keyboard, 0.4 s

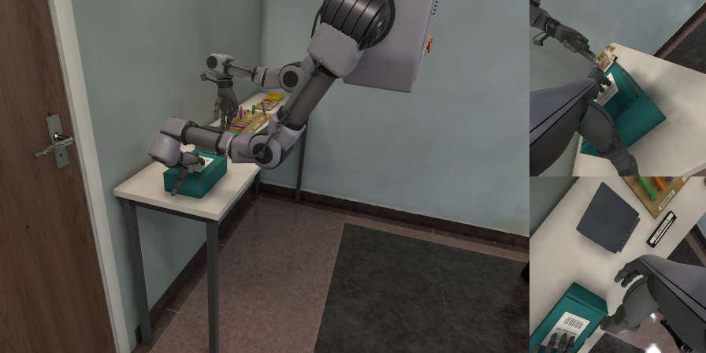R -149 463 1351, -12 63 -77, 28 77 58, 70, tips 15 4 125, 24 89 126, 5 89 126, -11 40 66, -27 37 59. L -231 581 1079, -10 97 24, -33 20 -92, 96, tips 15 37 107, 29 -135 102, 5 -135 104, -19 -130 104, -45 -125 82. Base. Camera 624, 2 45 89, 100 -5 0

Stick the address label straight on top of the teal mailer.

R> x1 L> d8 r24 w25 index 0 1 1 middle 0 -3 -1 ring 0 -1 -1
